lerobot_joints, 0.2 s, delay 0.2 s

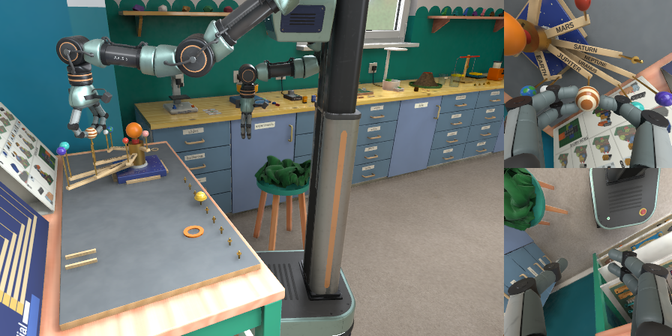R joints -46 4 130 1 -84 -80, 173 -255 46, 0 -3 -100, 13 99 -3, 60, tips 0 -39 146, 12 38 146, -12 38 146. L joints 46 -9 50 -4 -95 -103, 640 147 164, 2 -4 -100, 32 95 -3, 23, tips 0 21 128, 12 -20 131, -12 -18 130. Torso joints 798. Base. Camera 231 1138 477, -5 -92 -39, -100 5 1
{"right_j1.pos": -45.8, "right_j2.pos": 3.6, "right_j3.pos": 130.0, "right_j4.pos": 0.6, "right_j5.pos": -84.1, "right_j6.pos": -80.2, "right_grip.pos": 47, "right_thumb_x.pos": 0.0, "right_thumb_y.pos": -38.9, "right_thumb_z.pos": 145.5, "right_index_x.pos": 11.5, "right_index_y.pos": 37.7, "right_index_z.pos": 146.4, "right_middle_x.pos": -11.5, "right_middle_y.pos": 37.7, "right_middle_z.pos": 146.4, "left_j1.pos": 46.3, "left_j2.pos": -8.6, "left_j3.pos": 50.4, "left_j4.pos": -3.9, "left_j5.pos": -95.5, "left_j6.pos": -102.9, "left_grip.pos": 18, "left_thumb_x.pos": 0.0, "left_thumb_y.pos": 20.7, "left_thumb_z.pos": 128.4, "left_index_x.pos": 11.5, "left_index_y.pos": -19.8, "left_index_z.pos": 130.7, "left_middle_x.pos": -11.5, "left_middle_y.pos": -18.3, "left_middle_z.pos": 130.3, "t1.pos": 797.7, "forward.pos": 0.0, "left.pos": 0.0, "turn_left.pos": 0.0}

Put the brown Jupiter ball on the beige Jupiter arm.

{"right_j1.pos": -45.6, "right_j2.pos": 3.6, "right_j3.pos": 130.0, "right_j4.pos": 0.5, "right_j5.pos": -84.3, "right_j6.pos": -80.2, "right_grip.pos": 47, "right_thumb_x.pos": 0.0, "right_thumb_y.pos": -38.7, "right_thumb_z.pos": 145.6, "right_index_x.pos": 11.5, "right_index_y.pos": 38.3, "right_index_z.pos": 146.5, "right_middle_x.pos": -11.5, "right_middle_y.pos": 38.3, "right_middle_z.pos": 146.5, "left_j1.pos": 46.3, "left_j2.pos": -8.5, "left_j3.pos": 49.2, "left_j4.pos": -3.8, "left_j5.pos": -94.7, "left_j6.pos": -102.8, "left_grip.pos": 6, "left_thumb_x.pos": 0.0, "left_thumb_y.pos": 7.7, "left_thumb_z.pos": 122.3, "left_index_x.pos": 11.5, "left_index_y.pos": -6.0, "left_index_z.pos": 124.7, "left_middle_x.pos": -11.5, "left_middle_y.pos": -5.5, "left_middle_z.pos": 124.1, "t1.pos": 797.3, "forward.pos": 0.1, "left.pos": 0.0, "turn_left.pos": 0.0}
